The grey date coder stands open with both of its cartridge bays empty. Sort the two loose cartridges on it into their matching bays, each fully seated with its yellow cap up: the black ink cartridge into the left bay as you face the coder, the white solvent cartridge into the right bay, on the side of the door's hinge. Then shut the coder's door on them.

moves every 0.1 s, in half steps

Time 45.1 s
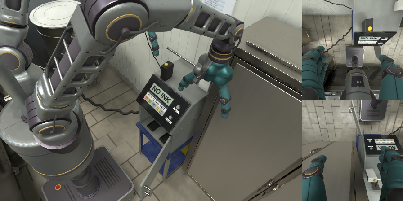C550 R563677406500600500435500576202t500381732i537616735m500616735r463616735e479545346 L488669504500600500564500423202t500620732i537383734m500383734r463383734e386540478

R496496499 L496496499
R496502499 L496502499
R496514499e507522505 L496516499e508522503
R496530501e507540505 L496532501e508540503
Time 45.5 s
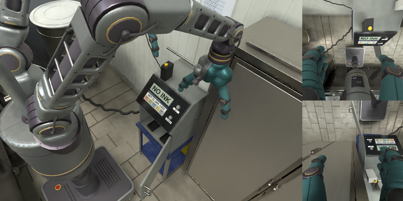C550 R562680406499600500435500576202t500381732i537616735m500616735r463616735e479546346 L488672503500600500564500423202t500620732i537383734m500383734r463383734e387542478

R496544501e507550505 L496546501e508550503
R496548501e509548505 L498548502e510548503
R496544499e509546505 L496544499e510546503
R496536499e505544505 L496536499e506544503
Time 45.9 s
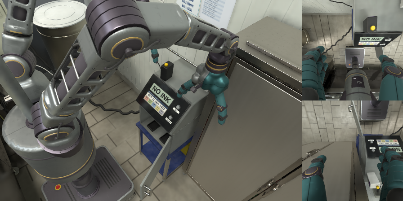C550 R563691406499600500435500576202t500381732i537616735m500616735r463616735e479556346 L488682504500600500564500423202t500620732i537383734m500383734r463383734e387551478

R496532499e505544505 L494534499e506544503
R494532499e506544503 L494534499e506544503
R496524499e504542503 L496524501e504542501
L498508502
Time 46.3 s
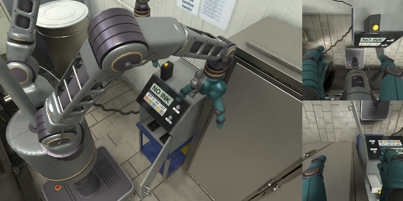C550 R563697406499600500435500576202t500381732i537616735m500616735r463616735e479564346 L488689504500600500564500423202t500620732i537383734m500383734r463383734e386560478

hold
hold
hold
hold
